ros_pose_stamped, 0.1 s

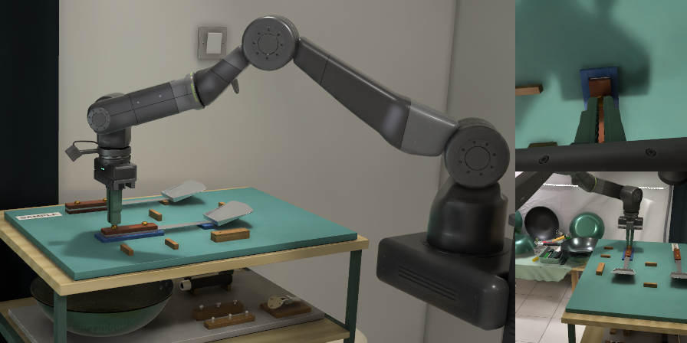R 572 504 63, -1 -1 -100, 100 -1 -1, 5. Base. Camera -1046 1202 565, 82 -53 -22, -53 -84 5
pose: {position: {x: 0.5721, y: 0.5043, z: 0.0635}, orientation: {x: -0.709, y: -0.705, z: 0.008, w: 0.001}}
gripper: {position: 0.0054}
base: {forward: 0.0000, left: 0.0000, turn_left: 0.000}

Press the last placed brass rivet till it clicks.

pose: {position: {x: 0.5720, y: 0.5041, z: 0.0636}, orientation: {x: -0.709, y: -0.705, z: 0.007, w: 0.001}}
gripper: {position: 0.0004}
base: {forward: 0.0000, left: -0.0002, turn_left: 0.000}
